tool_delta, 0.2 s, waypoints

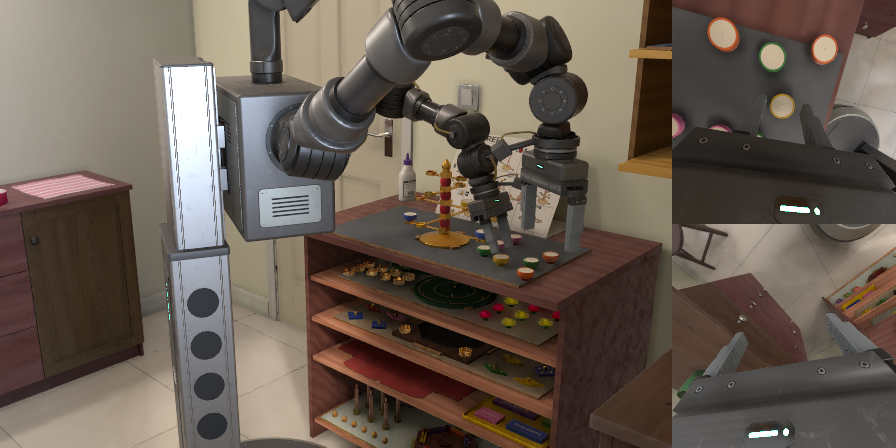R 328 348 1091, 0 100 0, -30 0 95, 110. L 386 560 1655, 27 93 -26, -71 0 -71, 48. Base. Camera 619, 0 29 96, 100 2 0

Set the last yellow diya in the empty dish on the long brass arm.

R500500500 L496499510 B500500500
